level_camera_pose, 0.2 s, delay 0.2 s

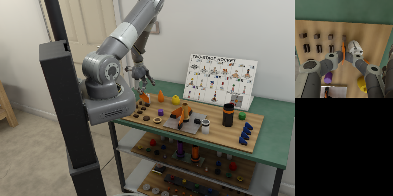R -107 792 1472, 0 100 0, 50 0 87, 0, tips 0 -12 176, 30 108 170, 0 9 178, -30 107 170. Base. Camera 912, -4 50 87, 100 9 0
R473698618500600500550500587000t500500500i500500500m500500500r500500500 B500500500

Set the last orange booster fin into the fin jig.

R490685604501600503549497587000t500510496i500500499m500486493r500492504
